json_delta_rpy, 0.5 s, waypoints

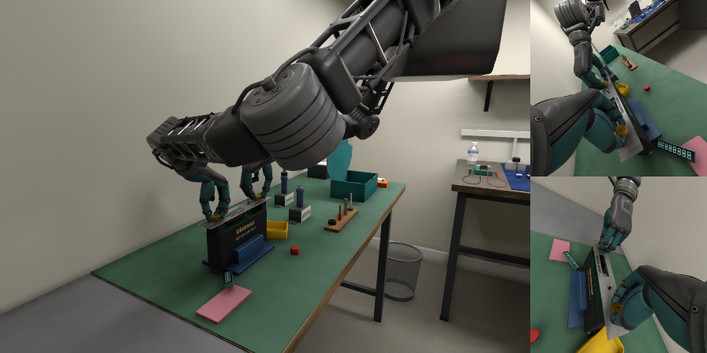R 405 -27 153, 0 0 -100, 79 61 0, 14, tips 14 30 124, 24 59 125, 6 60 125, -10 40 60. L 456 153 152, 0 1 -100, 28 96 1, 14, tips 13 -31 124, 24 -62 125, 6 -60 124, -10 -40 60. Base. Camera 125 817 432, 28 -93 -24, -96 -29 -1

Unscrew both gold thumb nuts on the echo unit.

{"right": {"position": {"x": -0.1, "y": -0.8, "z": -0.4}, "rotation": {"roll": 0.5, "pitch": 0.0, "yaw": 57.2}, "grip": 0.00, "thumb": {"thumb_x": 2.5, "thumb_y": 21.2, "thumb_z": -7.1}, "index": {"index_x": -1.8, "index_y": -9.8, "index_z": -3.3}, "middle": {"middle_x": -0.2, "middle_y": -9.5, "middle_z": -4.0}, "ring": {"ring_x": 0.0, "ring_y": 1.0, "ring_z": -3.0}}, "left": {"position": {"x": -1.2, "y": -0.7, "z": -0.8}, "rotation": {"roll": -0.5, "pitch": -0.6, "yaw": 55.2}, "grip": 0.00, "thumb": {"thumb_x": 4.1, "thumb_y": -19.9, "thumb_z": -7.1}, "index": {"index_x": -1.9, "index_y": 10.9, "index_z": -4.0}, "middle": {"middle_x": 0.1, "middle_y": 5.8, "middle_z": -3.0}, "ring": {"ring_x": 0.0, "ring_y": -2.0, "ring_z": -3.7}}, "base": {"forward": -0.3, "left": 0.1, "turn_left": 0.0}}
